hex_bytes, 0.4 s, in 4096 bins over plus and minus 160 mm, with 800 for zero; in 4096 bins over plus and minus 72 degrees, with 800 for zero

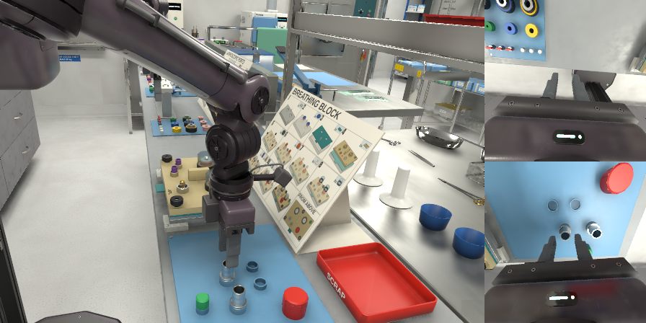R -2 400 509, 0 100 0, 32 0 -95, 36. L -271 300 1196, 0 100 0, 28 0 -96, 27. Base. Camera 1321, 2 40 92, 100 -6 0

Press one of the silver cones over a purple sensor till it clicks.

7FA7FD930800800800AD1800800800800800800C19800800800
